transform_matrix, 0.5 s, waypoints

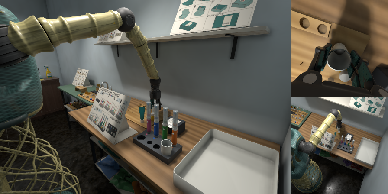R 861 -315 879, 0 0 -100, -7 -100 0, 54. Base. Camera 7 -945 1335, 72 62 -32, 65 -76 -2
matrix: 0.998 -0.069 0.004 0.861 -0.069 -0.998 0.004 -0.315 0.004 -0.004 -1.000 0.879; gripper: 0.054
base: 0.000 0.000 0.000

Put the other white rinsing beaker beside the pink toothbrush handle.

matrix: 0.998 -0.069 0.005 0.857 -0.069 -0.998 0.003 -0.317 0.005 -0.003 -1.000 0.899; gripper: 0.044
